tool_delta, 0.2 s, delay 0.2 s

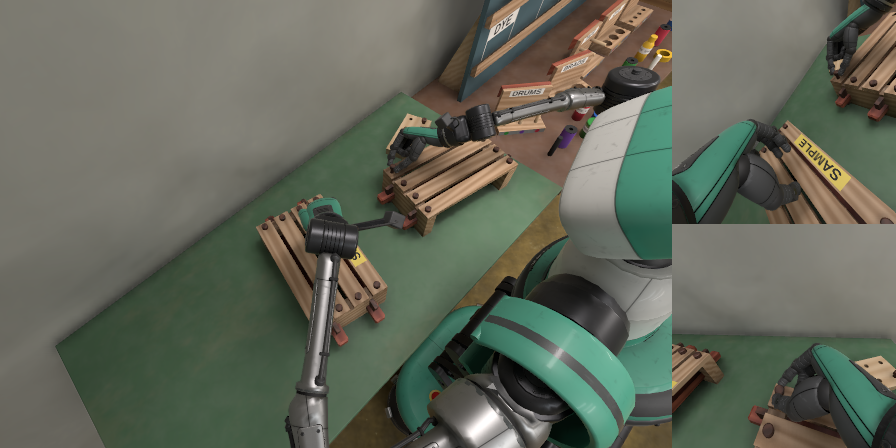R 107 712 603, -53 78 -34, -53 1 85, 2, tips 15 35 125, 16 61 126, 7 44 68, -10 41 61, -22 40 55. L -42 639 365, 0 100 5, 23 5 -97, 42, tips 15 -18 125, 24 -75 125, 6 -75 126, -10 -40 66, -21 -39 60. Base. Camera 828, -5 85 52, 100 6 0

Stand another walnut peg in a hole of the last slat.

R500500500500500500505t500496500i500503500m500500500r500500500l501500500 L500500500500500500501t500500500i500500500m500501500r500500500l501500500 B500500500
